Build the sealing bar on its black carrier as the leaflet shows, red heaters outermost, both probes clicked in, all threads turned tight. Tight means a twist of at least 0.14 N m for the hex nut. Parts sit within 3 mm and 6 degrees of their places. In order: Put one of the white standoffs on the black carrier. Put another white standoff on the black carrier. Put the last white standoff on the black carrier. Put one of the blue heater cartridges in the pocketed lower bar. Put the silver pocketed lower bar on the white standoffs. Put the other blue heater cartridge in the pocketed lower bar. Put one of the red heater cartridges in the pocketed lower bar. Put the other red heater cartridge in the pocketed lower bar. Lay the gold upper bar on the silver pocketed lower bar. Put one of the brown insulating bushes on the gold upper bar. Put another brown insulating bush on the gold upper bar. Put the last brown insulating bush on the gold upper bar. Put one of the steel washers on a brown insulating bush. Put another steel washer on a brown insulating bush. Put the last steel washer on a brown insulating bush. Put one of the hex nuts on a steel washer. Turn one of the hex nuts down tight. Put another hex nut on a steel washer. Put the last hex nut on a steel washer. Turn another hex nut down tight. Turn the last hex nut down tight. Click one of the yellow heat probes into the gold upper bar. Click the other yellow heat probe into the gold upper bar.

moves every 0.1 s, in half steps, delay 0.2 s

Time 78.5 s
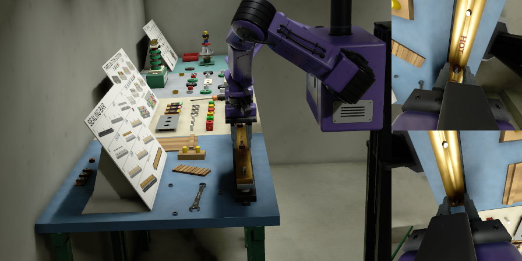C518 R527649703500600500400500504034e568575774 L525650649500600499600500495034e531544583

R500444498e502450500 L500442500e504448496
R500448498e502452500 L502450500e502452498
R500454500e500456500 L500456500e500456500
R500456500e500456500 L500456500e500456500
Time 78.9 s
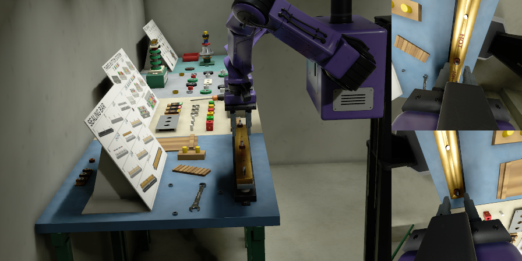C518 R528640703500600500400500504034e568567774 L525640649500600500600500495034e532536583

R500458500e500456500 L500456500e500456500
R500460500e500456500 L500458500e498456500
R500454500e500454500 L500454500e500454500
R500454500e500454500 L500456500e500454500
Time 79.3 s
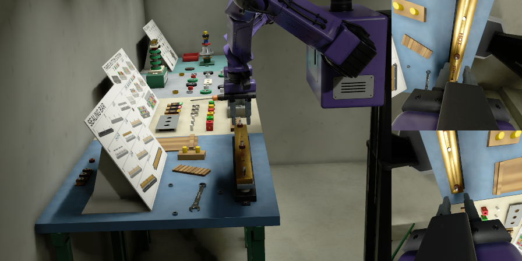C518 R527631703500600500400500504034e568557774 L525631649500600499600500495034e532526583

R500458500e500456500 L500458500e498456500
R502470500e498462500 L500470498e494462504
R500484500e496476498 L500484500
hold
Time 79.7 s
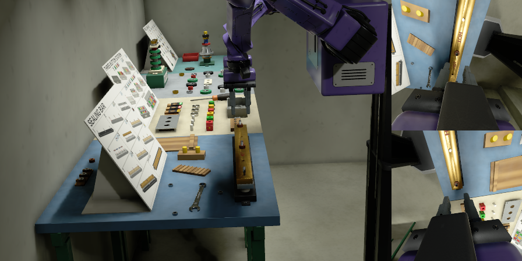C518 R528623703500600500400500504034e568548774 L525623649500600499600500495034e532517583

hold
hold
hold
hold
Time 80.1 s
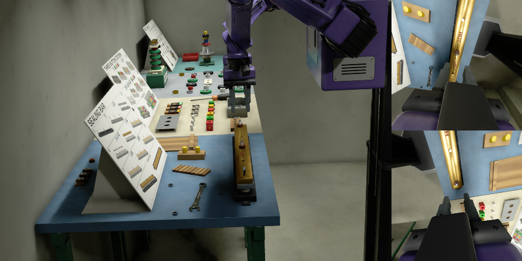C518 R527622703500600500400500504034e568547774 L525622649500600499600500495034e531516583

B507500503
B521500509
B536500515
B547501519
R488504498 B554501523
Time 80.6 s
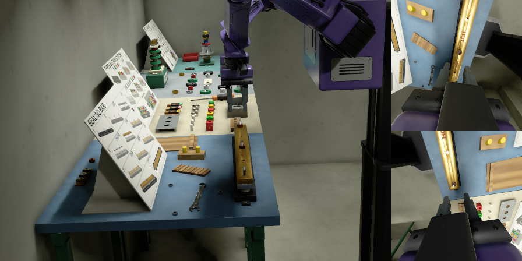C518 R520622702499600500400499502034e557547773 L518622648499600499600501498034e524516582

B557501523
R502498498 L502498498 B555501522
B548501519
B536501515
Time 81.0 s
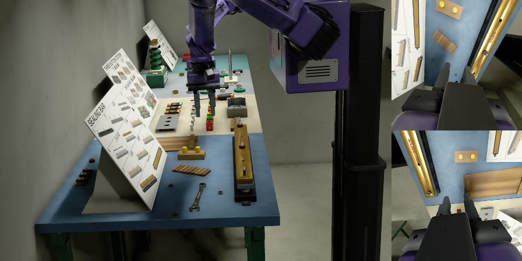C518 R490622696501600500400501495034e524547770 L492622642500600499600500505034e505516577

L506498500500500502500 B522500508
B508500505
B500500515
B498500534
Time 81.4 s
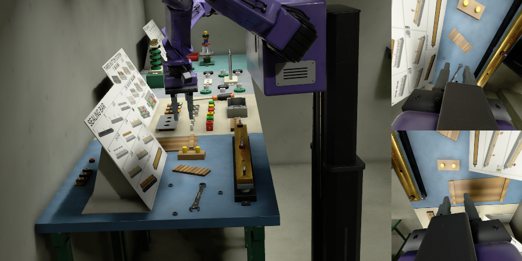C518 R477623692501600500400501492034e510547767 L481623639500600500600500508034e497516574

B499500550
B500500556
R494502494 L494502494 B501500553
B500500541
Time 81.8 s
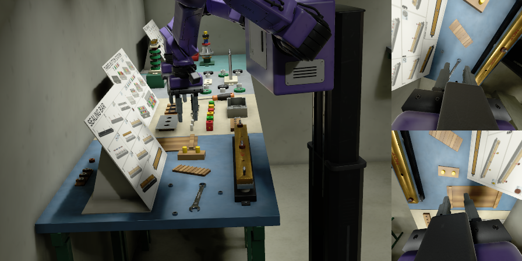C518 R475622683500600500402500481034e500547762 L485622630499600499598501518034e504516568

B500500523
hold
R502500506 L500500506
hold
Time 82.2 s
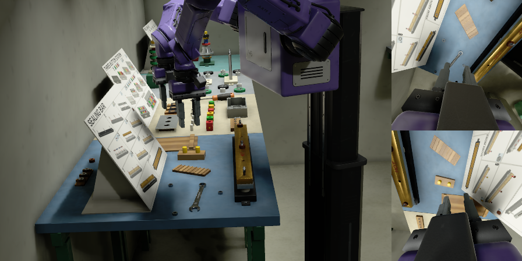C518 R471622672500600501404500471034e486547752 L487622620500600500596500529034e514516560

R498500500
hold
L502498498
hold
